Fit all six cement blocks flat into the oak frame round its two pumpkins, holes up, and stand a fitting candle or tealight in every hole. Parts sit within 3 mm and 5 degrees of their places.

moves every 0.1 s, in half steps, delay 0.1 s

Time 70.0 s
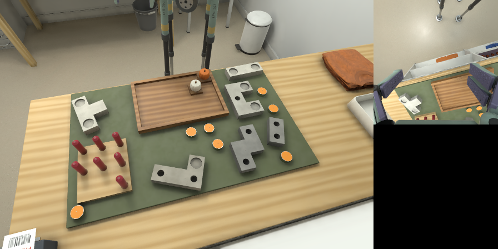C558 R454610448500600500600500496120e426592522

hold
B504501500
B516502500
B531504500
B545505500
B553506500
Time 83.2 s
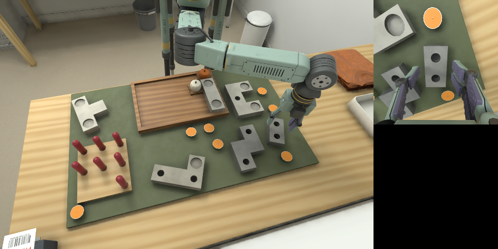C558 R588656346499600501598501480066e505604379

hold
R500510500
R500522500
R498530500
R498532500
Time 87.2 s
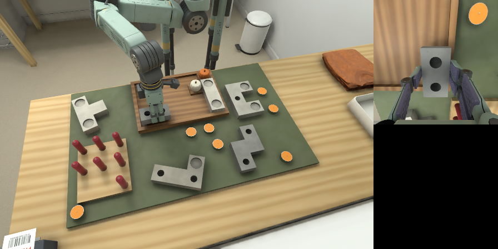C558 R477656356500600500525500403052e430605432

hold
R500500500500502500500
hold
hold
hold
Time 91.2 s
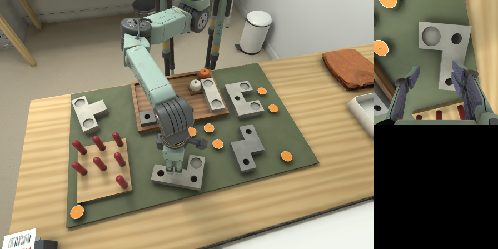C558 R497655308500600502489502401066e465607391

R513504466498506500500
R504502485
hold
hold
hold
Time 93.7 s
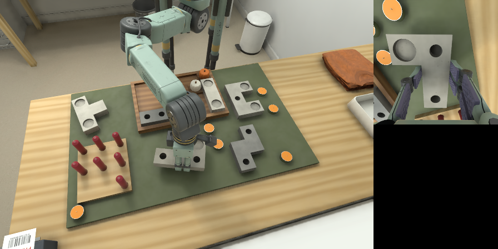C558 R503654314500600499493499400053e461605394

R518478615504480497500
R518488615504480499500
R518492613502478500500
R520496610502480500500
R516496599504482499500
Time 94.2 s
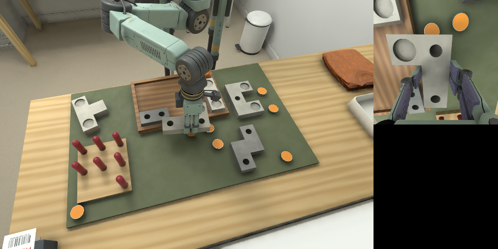C558 R507650346500600499513499401053e445600411

R513498579504484499500
R510500557502490500500
R507504533502494498500
R504504514
R503504504
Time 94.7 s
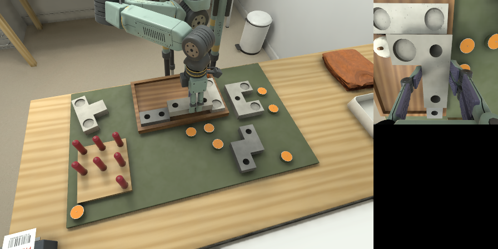C558 R510651364500600499525500403053e439600419

R500502500
R500498500
hold
hold
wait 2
R500500500502500502500
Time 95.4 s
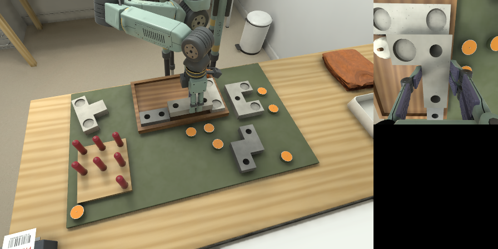C558 R510652365500600500525500403053e438600419

R500504498
R500506498502500502500
R500506500
R500506502
R500506502
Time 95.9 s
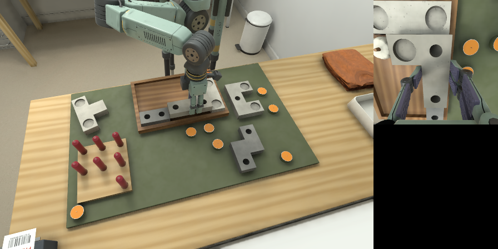C558 R510654365499600501525501403053e439601418

R500506500
R500506500
R500506500
R500506500
R500506500
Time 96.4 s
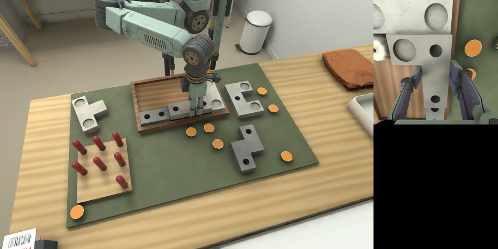C558 R510657365499600501525501403053e439602418

R500506500
R500506500
R500506502
R500506502
R500506500
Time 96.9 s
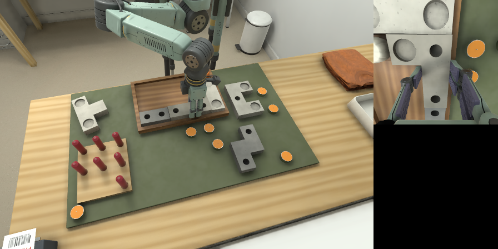C558 R510660365499600501525501403053e438603418

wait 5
R500496502
hold
hold
hold
R498500500500500500510
R498500500500500500508
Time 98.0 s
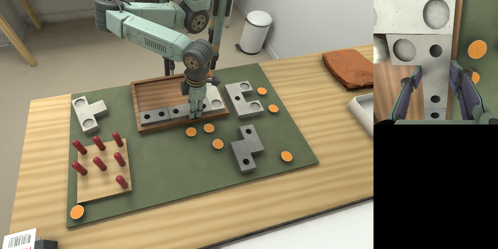C558 R510661365499600501525501403053e438604418

hold
hold
hold
hold
R502486502
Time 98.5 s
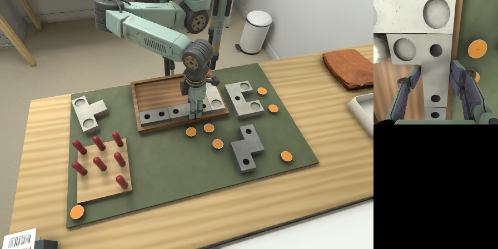C558 R510661365499600501525501403061e438604418

R504470501500502500500e505478505
R510460503500510500500
R521462507500522500500
R536476513500536500500e516494482
R549492517500548500505e518504471
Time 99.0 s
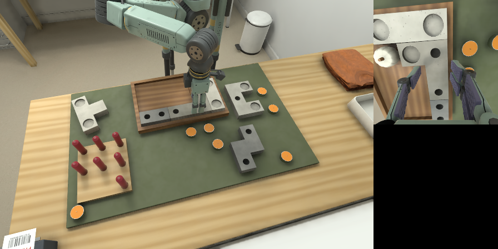C558 R513653366499600501517501401061e440598418

R559500520500558500500e524502466
R568500523500566500500e531496463
R570500524500568500500e535498461
R570500522500568500500e537498460
R570500522498570498500e539500460
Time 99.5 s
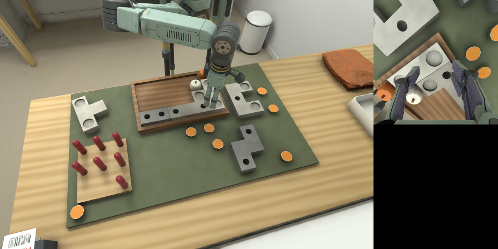C558 R531652372499600501457501410066e448598409

R570500524498570500500e542502458
R570500524500570500500e546512453
R568502523500568498500e549504461
R559510520500560498500e543510464
R547518516500548500500e538512468
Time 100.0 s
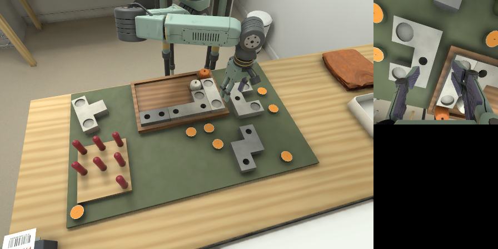C558 R550652379500600500411500454066e460598397

R532518510500534500500
R519512505500520500500
R509506505
R502504502500502498500
hold
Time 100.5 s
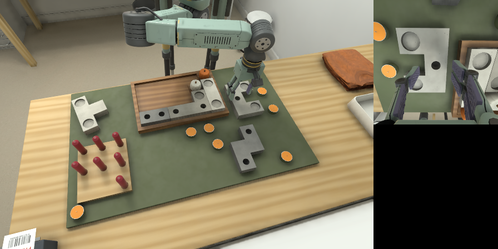C558 R556656381499600500403499475066e467599393

hold
R500510500
R500520500
R500528500
R498530498
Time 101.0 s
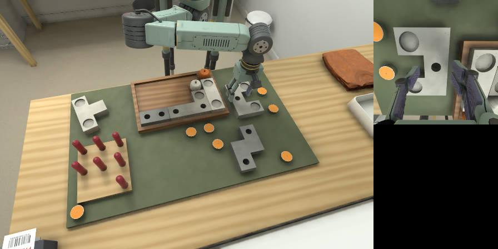C558 R556659381500600500403500475066e466600392

R498526500
R500518500500500500475
R500512500
hold
R500502500
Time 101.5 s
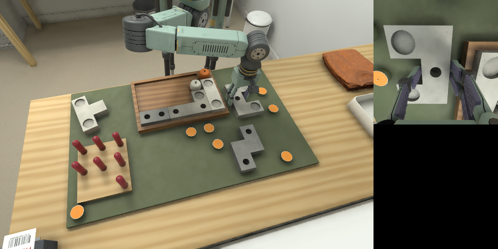C558 R556665381500600500403500475055e466603392

hold
hold
R500490500
R498478500
R490456499
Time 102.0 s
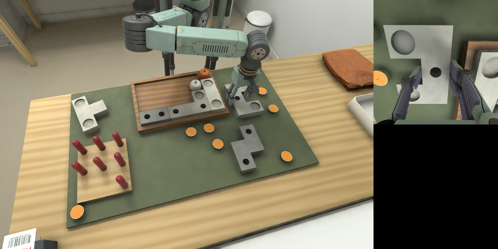C558 R556664381500600500403500475053e466602392

R476436499
R452424501
R427426500e442492547
R405438499
R387452500
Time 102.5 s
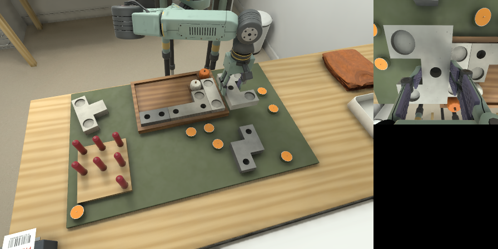C558 R546649381500600500403500475053e458598399

R381472501
R379486501
R379494501e429510597
R381498501e439506599
R379498501e448500606
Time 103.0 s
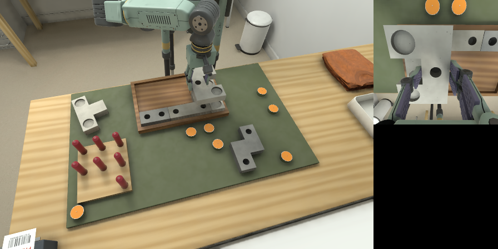C558 R514642380500600500403500475053e436603421

R381500501e460502601
R381502501e470492601
R383508500e477500592
R387512500e480514575
R395518501e489502568
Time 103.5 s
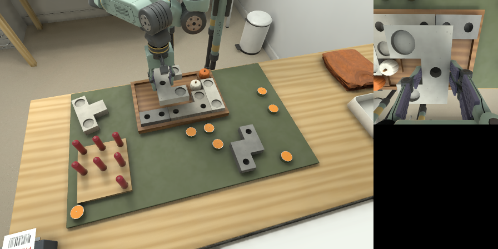C558 R479644380500600500403500475053e426603448

R417520500e495496553
R442520502e496506531
R466518501
R486514500
R498510500
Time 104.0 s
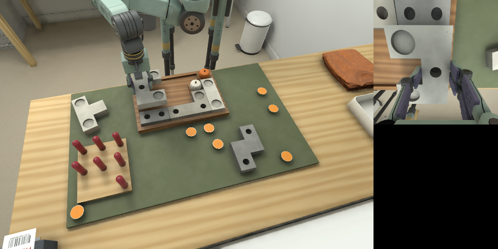C558 R462650380500600500403500475053e423606461

R502504500
hold
R500496500
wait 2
R500498500502500498500
R500500500
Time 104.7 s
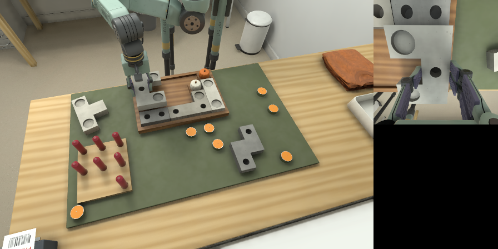C558 R461652380500600500403500475053e423607461

R500504502502500498500
R500506502
R500506500
R500504500500500498500
R500504500
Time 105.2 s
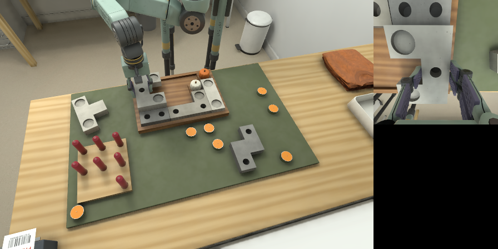C558 R461654380501600501403501475053e423608460

R500504500
R500506500
R500506502
R500504502
R500504500
